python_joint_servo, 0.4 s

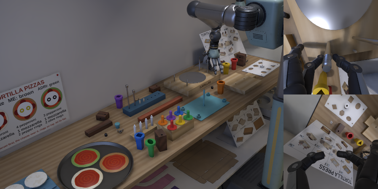R joints 136 56 -132 113 -79 21 9, 474 -354 321, 0 0 -100, -64 77 0, 28, tips 0 -24 129, 23 102 129, 0 22 131, -23 103 129. L joints 93 -1 -122 94 -63 -1 -11, 452 -9 69, 5 8 -100, 97 -25 2, 3, tips 0 13 144, 23 -78 145, 0 -8 146, -23 -89 140. Torso joints 871. Base. Camera -747 1620 949, 68 -56 -47, -66 -75 -8
right.servo_j([2.381, 0.976, -2.309, 1.966, -1.384, 0.375, 0.164])
right.gripper.move(0.028)
right.move_thumb(0.000, -0.024, 0.129)
right.move_index(0.023, 0.102, 0.129)
right.move_middle(0.000, 0.022, 0.131)
right.move_ring(-0.023, 0.103, 0.129)
left.servo_j([1.624, -0.009, -2.126, 1.637, -1.100, -0.026, -0.185])
left.gripper.move(0.003)
left.move_thumb(0.000, 0.013, 0.144)
left.move_index(0.023, -0.078, 0.145)
left.move_middle(0.000, -0.008, 0.146)
left.move_ring(-0.023, -0.089, 0.140)
torso.move(0.871)
base.move(0.000, 0.000, 0.000)

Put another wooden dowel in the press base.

right.gripper.move(0.029)
right.move_thumb(0.000, -0.025, 0.129)
right.move_index(0.023, 0.103, 0.129)
right.move_ring(-0.023, 0.102, 0.129)
left.servo_j([1.621, -0.012, -2.127, 1.633, -1.099, -0.027, -0.185])
left.gripper.move(0.000)
left.move_thumb(0.000, 0.008, 0.142)
left.move_index(0.023, -0.077, 0.145)
left.move_middle(0.000, 0.001, 0.142)
left.move_ring(-0.023, -0.088, 0.141)
